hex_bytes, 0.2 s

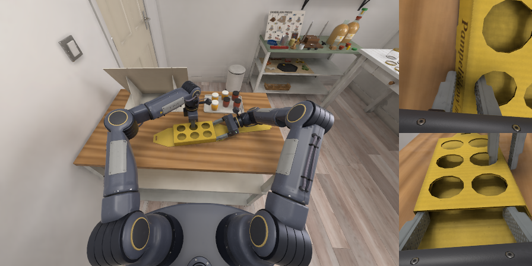R 81 612 490, -91 40 -14, -16 0 99, 93. L -38 608 542, 0 100 1, 14 1 -99, 23. Base. Head 0 52. Camera 629, 0 79 61, 100 0 0

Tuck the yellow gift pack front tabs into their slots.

7FE8048018008008002687FC8167AB800800800DFF800800800800800
